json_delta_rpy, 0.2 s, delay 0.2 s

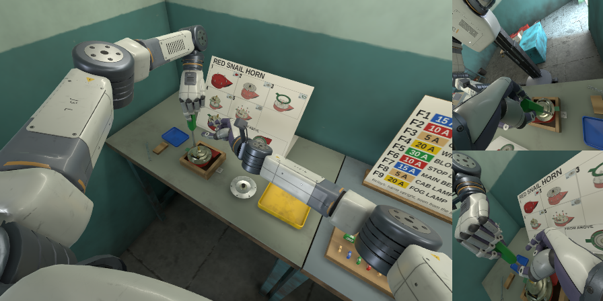R 583 302 165, -5 95 -31, 100 6 0, 23, tips 15 21 125, 15 73 126, 6 44 74, -10 41 66, -21 39 60. L 582 366 206, -1 0 -100, 92 38 -1, 11, tips 15 -29 124, 15 -65 125, 6 -45 63, -10 -43 56, -22 -42 51. Base. Head 24 48. Camera 122 32 647, 61 27 -74, 41 -91 0

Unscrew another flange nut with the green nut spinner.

{"left": {"position": {"x": -0.4, "y": -0.3, "z": -0.1}, "rotation": {"roll": 0.1, "pitch": -0.2, "yaw": 13.5}, "grip": 0.00, "thumb": {"thumb_x": 0.4, "thumb_y": -3.2, "thumb_z": -1.4}, "index": {"index_x": 0.6, "index_y": 2.7, "index_z": -1.1}}}
